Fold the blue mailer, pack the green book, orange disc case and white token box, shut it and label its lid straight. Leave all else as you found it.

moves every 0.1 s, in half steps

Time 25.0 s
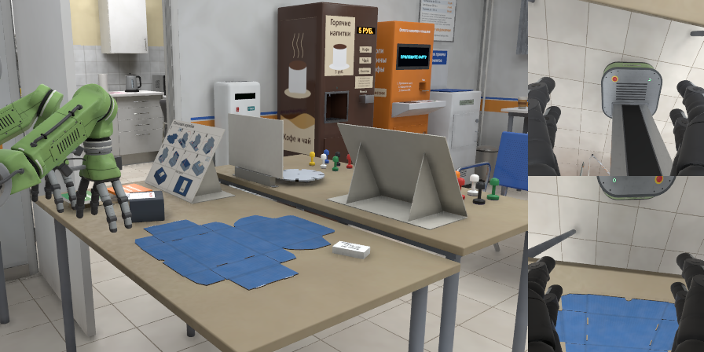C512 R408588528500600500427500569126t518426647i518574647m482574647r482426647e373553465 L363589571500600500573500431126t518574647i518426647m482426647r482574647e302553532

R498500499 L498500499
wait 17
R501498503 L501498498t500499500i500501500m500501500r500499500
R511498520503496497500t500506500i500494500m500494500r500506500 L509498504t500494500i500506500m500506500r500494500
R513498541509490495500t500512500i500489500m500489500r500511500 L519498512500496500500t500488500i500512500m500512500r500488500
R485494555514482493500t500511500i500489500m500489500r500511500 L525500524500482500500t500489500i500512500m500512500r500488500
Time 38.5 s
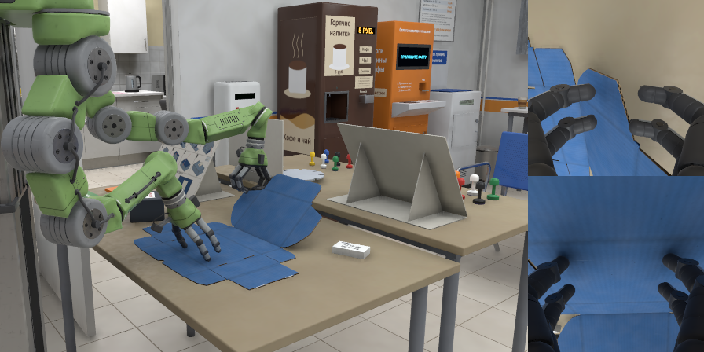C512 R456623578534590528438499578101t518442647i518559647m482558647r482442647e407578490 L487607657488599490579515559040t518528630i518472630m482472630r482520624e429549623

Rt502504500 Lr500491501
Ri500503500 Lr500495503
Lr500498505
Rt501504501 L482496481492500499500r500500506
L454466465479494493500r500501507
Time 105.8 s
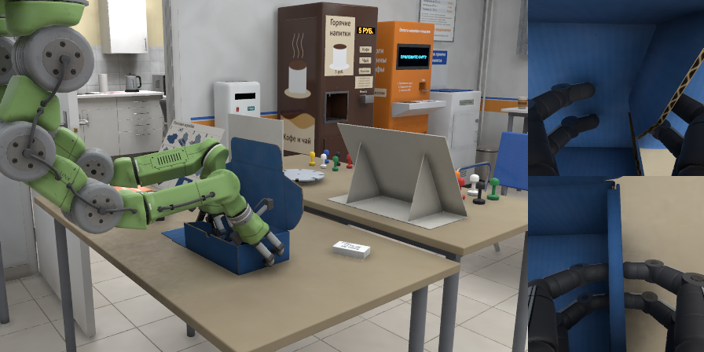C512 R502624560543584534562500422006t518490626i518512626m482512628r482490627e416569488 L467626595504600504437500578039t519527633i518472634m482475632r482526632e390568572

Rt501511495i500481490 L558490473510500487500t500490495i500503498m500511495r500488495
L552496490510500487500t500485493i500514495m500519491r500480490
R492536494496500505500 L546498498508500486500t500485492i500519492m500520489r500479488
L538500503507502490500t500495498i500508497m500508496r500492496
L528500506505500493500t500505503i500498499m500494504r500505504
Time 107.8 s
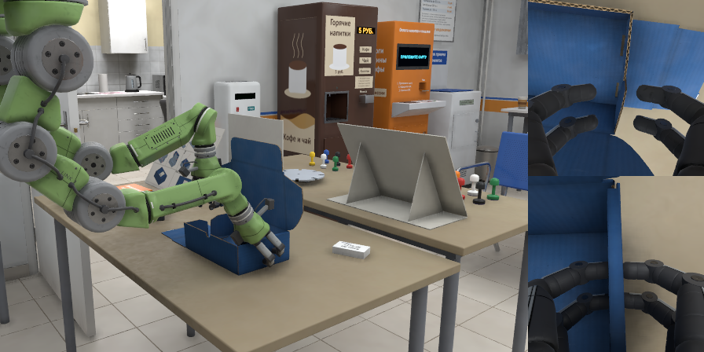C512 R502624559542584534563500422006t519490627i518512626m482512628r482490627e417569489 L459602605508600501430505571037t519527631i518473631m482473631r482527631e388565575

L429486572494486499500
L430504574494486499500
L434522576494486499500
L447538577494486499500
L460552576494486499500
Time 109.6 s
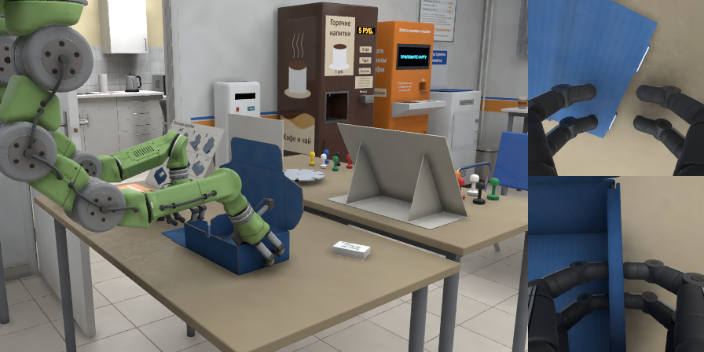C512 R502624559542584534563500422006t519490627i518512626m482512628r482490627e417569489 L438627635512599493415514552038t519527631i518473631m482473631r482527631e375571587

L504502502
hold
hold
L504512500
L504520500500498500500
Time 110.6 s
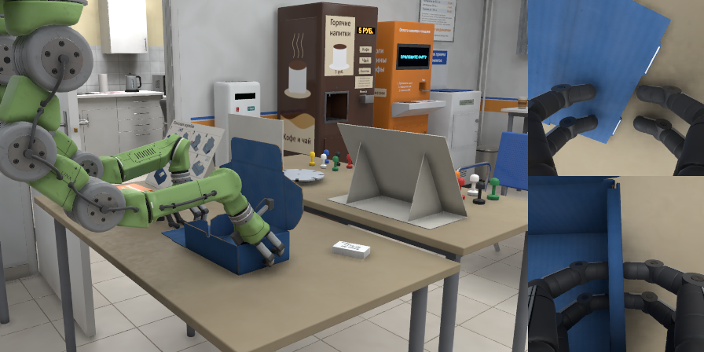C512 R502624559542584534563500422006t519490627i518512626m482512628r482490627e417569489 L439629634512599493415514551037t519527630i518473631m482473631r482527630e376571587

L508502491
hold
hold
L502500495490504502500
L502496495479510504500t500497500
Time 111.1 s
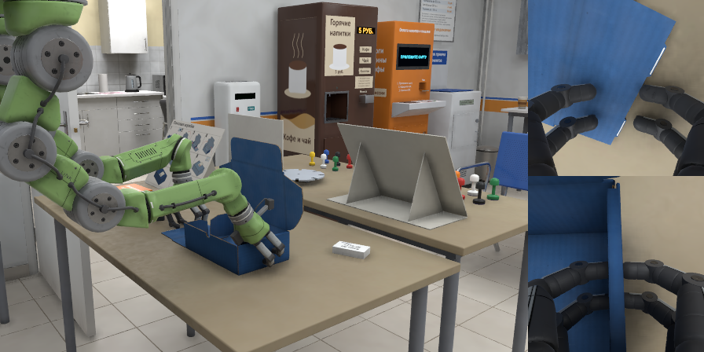C512 R502624559542584533563499422006t519490627i518512626m482512628r482490627e417569489 L440629633512599492415514552040t519529631i518473631m482473631r482527631e377571587

L502492495472514505500t500496500
L502490495470516509500t500495499
L504488491468522512500
L504488486470534513500t500494498
L500492480481558509500
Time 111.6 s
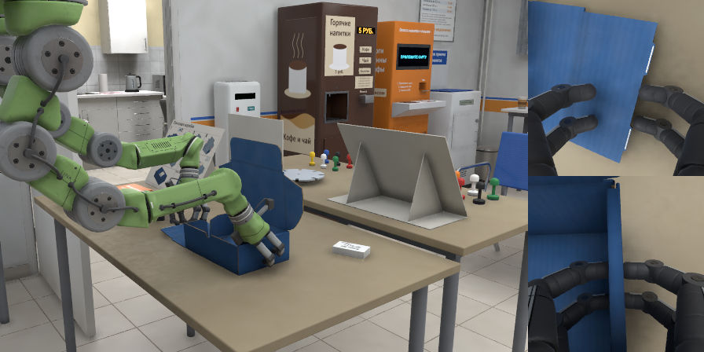C512 R502624559542584533563499422006t519490627i518512626m482512628r482490627e417569489 L440626631497593463426523564040t518529632i518473631m482473631r482527631e388558600

L495496476491580505500
L492500479499590502500t500495498
L488496484502586496500
L488470477502560490500t500498499
L492438468504530482500
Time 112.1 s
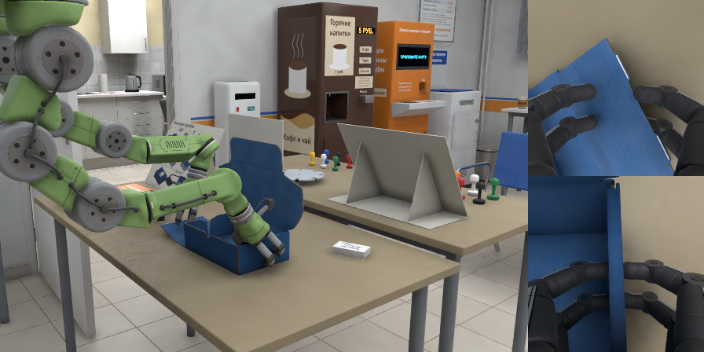C512 R502625559542584534563499422006t519490627i518512626m482512628r482490627e417569489 L436625627474592471482525595034t518524629i518473631m482473631r482528631e393554596

L493426451506518472500t500501500r500498499
L494426439509520465500t500504501i500497500m500497500r500500499
L497430431510528463500t500506501
L501438428509538465500
L507446429507560468500t500506502i500496501m500496501r500503501
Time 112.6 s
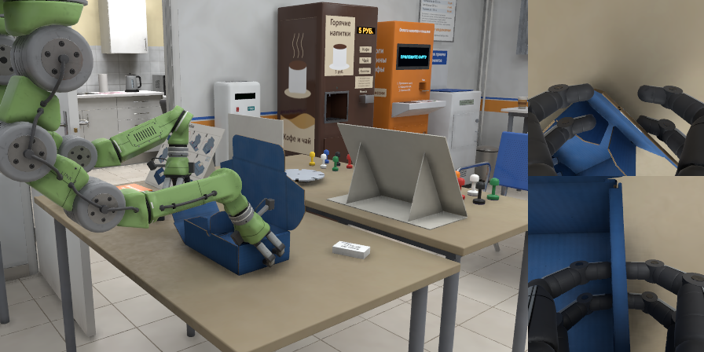C512 R502624559542584534562500422006t519491627i518512626m482512628r482490627e417569489 L435604610500599484516516597042t518529630i518471631m482471631r482531631e374561578

L514454432506582472500t500502501i500498500m500498500r500501500
L529468438506594476500t500504502i500496502m500496502r500504502
L542484449508602477500t500503502i500497502m500497502r500502502
L546502465509606480500r500502502
L545514482508604482500t500501501
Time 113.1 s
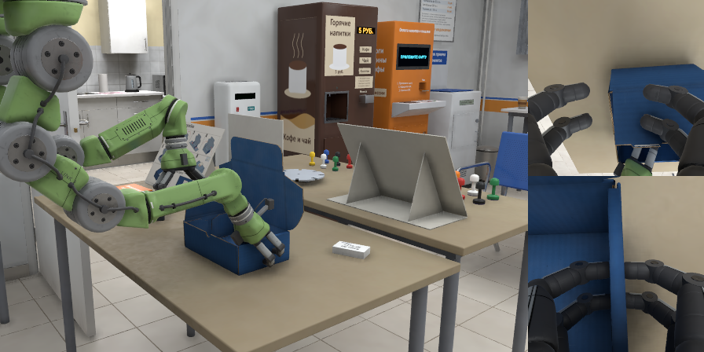C512 R502625559542584534563500422006t519490627i518512626m482512628r482490627e417569489 L443597595511598486588497548052t518534633i518466633m482466633r482535633e372559571

L545526496507602484500r500500501
L549532504510600482500
L551536509512598483500
L549538513513598486500
L540536513516594489500
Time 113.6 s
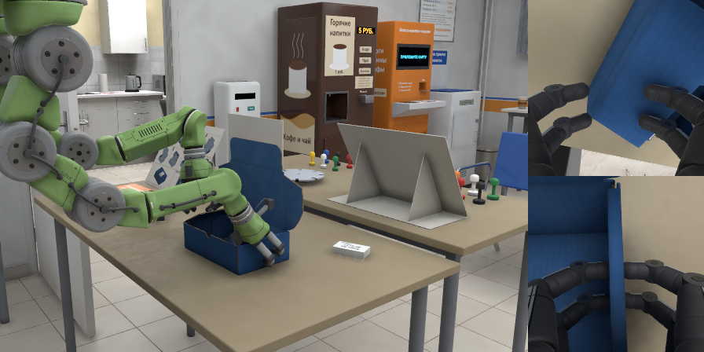C512 R502625559543584534563499422006t519490627i518512626m482512628r482490627e417569489 L456605596510598485588484455052t518534633i518466633m482466633r482533633e381557574

L530534511518584493500
L519534506519550495500
L511538505521516496500t500498497i500503497m500502497r500497497
L508540506524502500500t500494498i500509498m500509498r500491498
L509540510526498500500t500489496i500517495m500517495r500483495
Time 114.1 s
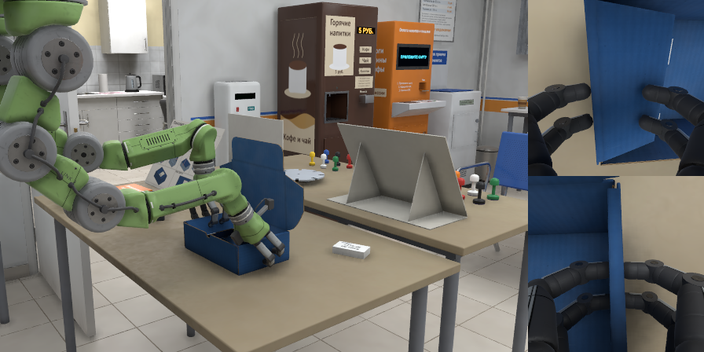C512 R502625559543584534563499422006t519490627i518512626m482512628r482490627e417569489 L461615598509600499562494422046t518532631i518469631m482469631r482532631e384558572

L509536510521496496500t500484494i500524490m500524490r500475490
L509532510516498489500t500486494i500523489m500522489r500477490
L509530510511500485500t500503502i500497502m500497502r500504502
L511530505511500485500i500496505m500496505r500505505
L510532507512500488500t500506504i500494506m500494506r500510506
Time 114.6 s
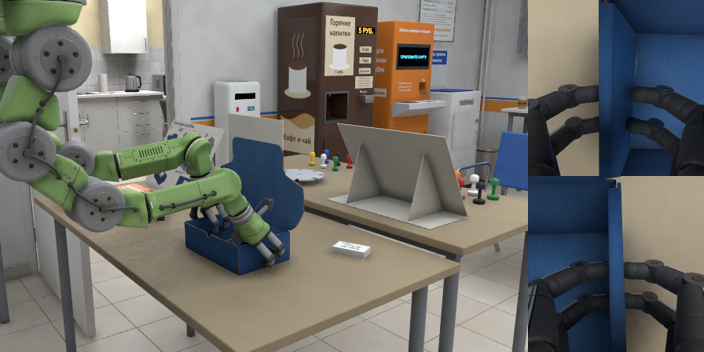C512 R502625559543584533563499422006t519491627i518512626m482512628r482490627e417569489 L462622602518597514563500422029t518523630i518478629m482478629r482521629e379564569

L507524510511500485500t500499501i500498502m500498502r500503502
L501518512510500487500t500496499i500503499m500502499r500497499
L500512511509500489500t500494498i500509496m500509496r500489496
L500508509506500492500t500488494i500519490m500519490r500479490
L497508507504500495500t500483491i500526484m500526484r500470482
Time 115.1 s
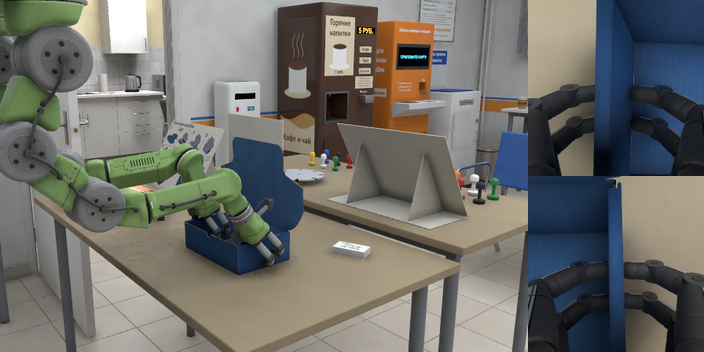C512 R502625559542584534562500422006t519491627i518512626m482512628r482490627e417569489 L464626604528593522563499422021t518519629i518481629m482481629r482522630e373568567

L496506509t500482489i500527482m500526482r500469479
L498504505t500485491i500524484m500523485r500473482
L499500502t500487494i500522487m500521488r500480489
hold
Li500522486m500521487
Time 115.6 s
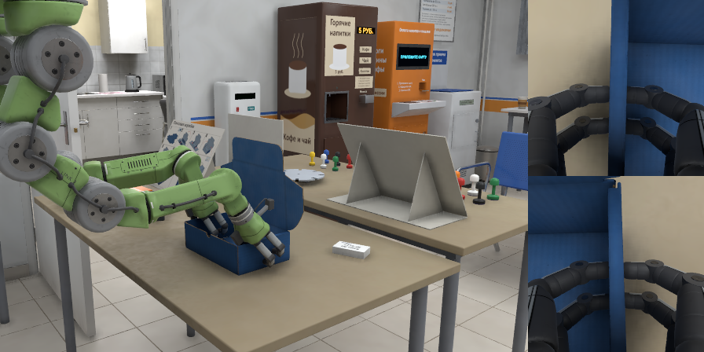C512 R502625559542584534563500422006t519491627i518512626m482512628r482490627e417569489 L463626606529593523563500422005t519510627i518489627m482489627r482511627e372569567

L501502503t500487491i500522483m500521485r500479486
hold
hold
L505498504513500486500t499490493i500518487m500517489r500483489
L508490506524500469500t499492495i500515490m500514491r500486492
L508484506529498463500t500494495i500512491m500512494r500488495
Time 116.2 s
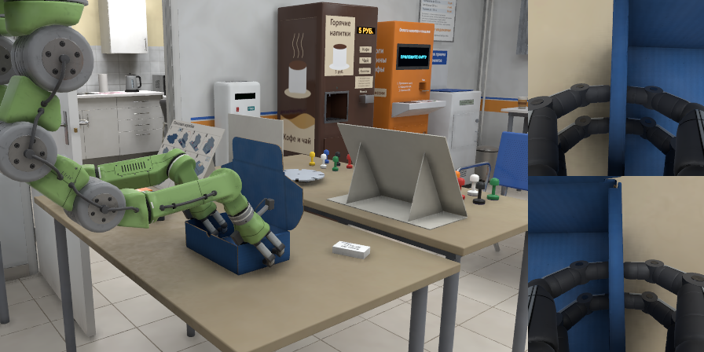C512 R502625560542584534562500422006t519491627i518512626m482512628r482490627e417569489 L463626606535589529563500422005t518511628i518490628m482489627r482511627e366572564

L505486502529498464500t501495496i500509494m500509496r500492497
L504496500519500476500i500508494m500508496
L503510499
L503520499t499496496i500507495m500507496r500493496
L501526498r500494496
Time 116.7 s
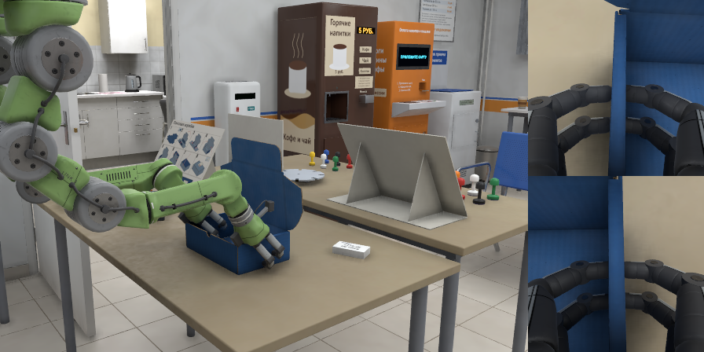C512 R502626559542585533562500422005t519491628i518512627m482512628r482490627e417569490 L464624607550577540563500422005t519511628i518490627m482489627r482510628e359574562

L501530498t500497498i500507496r500492495
Lm500507497
Li500506496r500493495
L501530498m500507497
hold
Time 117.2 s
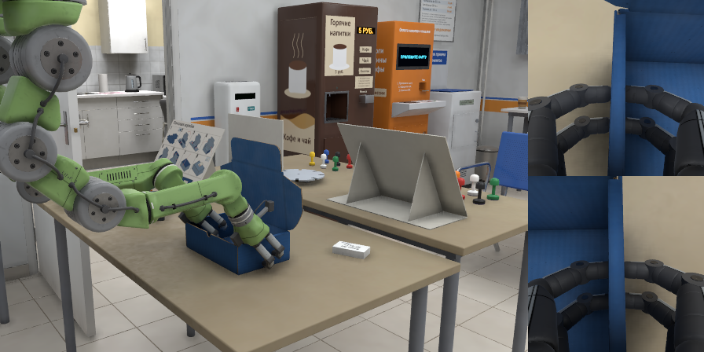C512 R502626559542585533562500422005t519491628i518512628m482512628r482490627e417569490 L464624607550577539563499422006t519511628i518489627m482488627r482510628e360574562

Lm500507497r500494496
R493522495t500508495i500485492m500485491r500514492 L500528500t500498499i500505498m500505498r500495497
R493512495t500503499i500494498m500494498r500505498 L500512500t500499499i500502499m500502499r500498499
R493502495t500499500i500500501m500500501r500500501 L501496498t500501500i500499500m500500501r500501500
R495500496i500501500m500501500r500499500 L501492498t500501500m500499500
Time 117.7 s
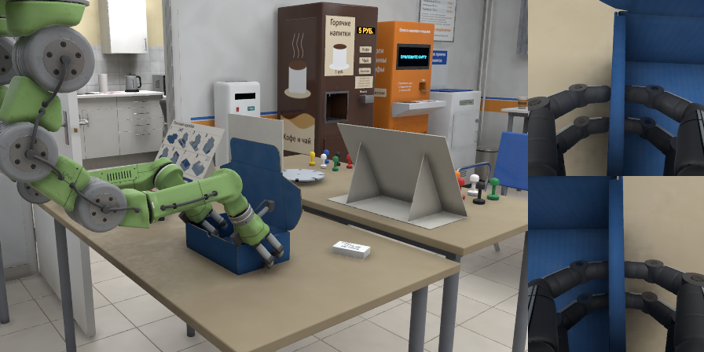C512 R502626559541585532562500422007t519490628i518512628m482512629r482490628e417569489 L465623607550577540563499422008t519512628i518488627m482487628r482511628e359575562

Rt500498500i500502500m500502500r500498500 Lt500502500i500498500m500498500r500502500
Rt500497499i500502499m500503499r500498499 Lt500503500i500498500m500498499r500503500
Rt500492501i500506500m500506500r500494500 Lt500507500i500494500m500494500r500507500
Rt500487502i500514502m500513501r500486502 Lt500512502i500487502m500487502r500513502
Rt500486503i500514502m500513501r500485502 Lt500512502i500488502r500513502
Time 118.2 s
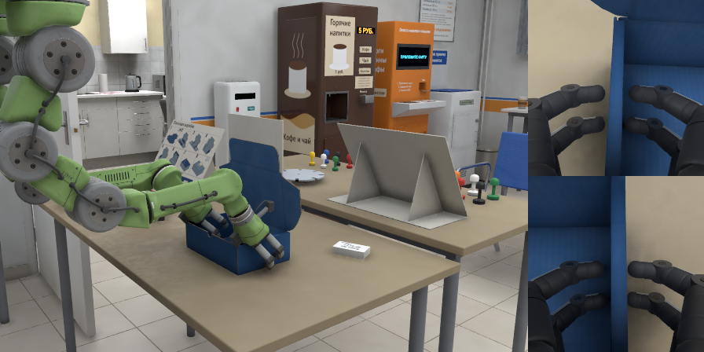C512 R501626559540586532562500422027t519479629i518522629m482521629r482480629e417569489 L465623607552575542563500422026t519522629i518479629m482479628r482520629e358575561

R500498500t499490503i500509502m500509502r500489502 Lt500509502i500491502m500491502r500510502
Rm500504501
Lm500498501
Rt500500499 Li500499501
L497500501i500499501
R498492499e502492501 L497492501e498492499
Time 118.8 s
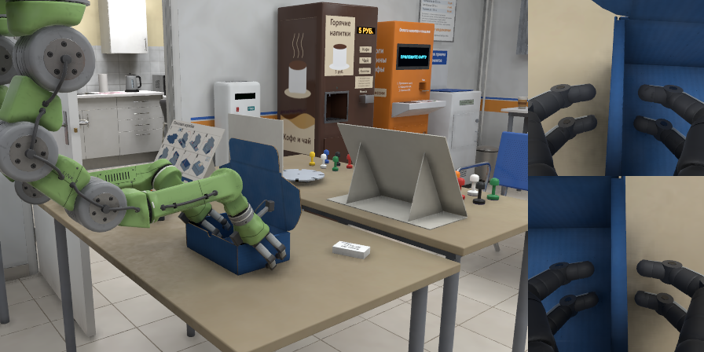C512 R501626559540586532562500422040t518472631i518528630m482527630r482473630e417569489 L465623607551575542563500422040t519528631i518473630m482472630r482527630e358575561

R498476499e502476501 L498478499e498478499
R498460499e502462501 L498460499e500464500
R496450498e502456501 L498450499e500456500
R496446498e502454501 L498446499e500454500
R498452499e502454501 L498450499e502454501
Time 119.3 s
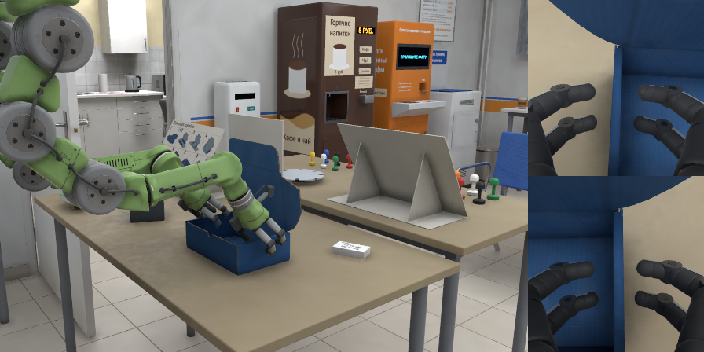C512 R501615559540586532562500422040t518472630i518528630m482527630r482473630e417559489 L465612607552574542563500422040t519528631i518472631m482472630r482527630e358565561

R500454500e502456501 L498454499e502456501
R500458500e502458501 L498458499e502458501
R498458499e502458501 L498458499e502458501
R498462499e500458500 L498462499e502458501
R498470499e502462501 L498472499e502460501
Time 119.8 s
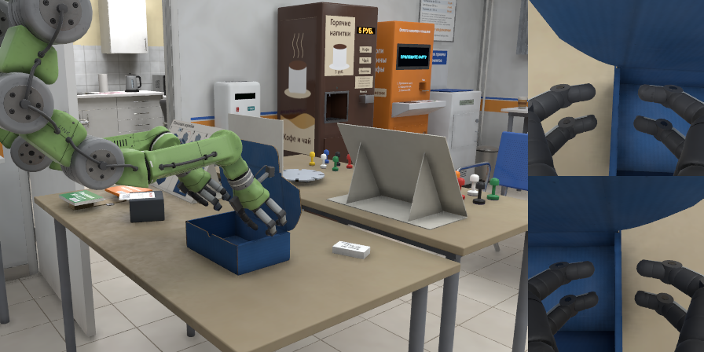C512 R502604559540586532562500422040t518472630i518528630m482527630r482473630e417547489 L465601607552575542563500422040t519528631i518472631m482472630r482527630e358553561

Re502478501 L498486499
hold
R498498499
hold
hold
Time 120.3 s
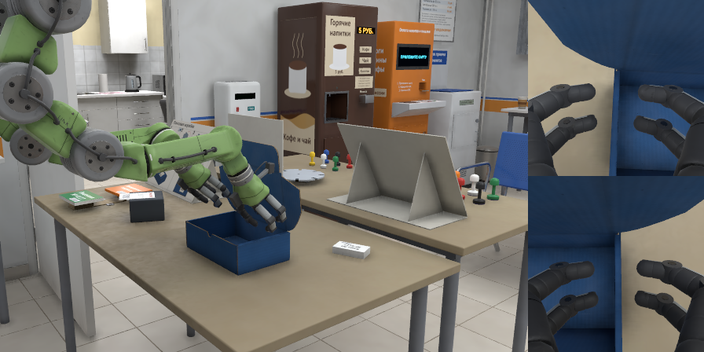C512 R501601559540586532562500422040t518472630i518528630m482527630r482473630e417544489 L465599607552575542563500422040t519528631i518472631m482472630r482527630e358550561

R490496498512536518500t500498500i500502500m500503500r500497500 L482498490477472492500t500502500i500498500m500498500r500503500
R484494497524572535500t500494504i500508505m500508505r500492505 L465498480453444484500t500506503i500492504m500492505r500508505
R477492497524586539500t500490509i500512512m500512512r500488512 L450498474446432483500t500509509i500487512m500488512r500512512
R471492496523586538500t500483515i500512514m500512514r500488514 L439498469447430486500t500516516i500488514m500488514r500512514
R469490497521588537500t500483511i500515510m500515510r500485510 L436498466451428487500t499517512i500485510m500485510r500515510
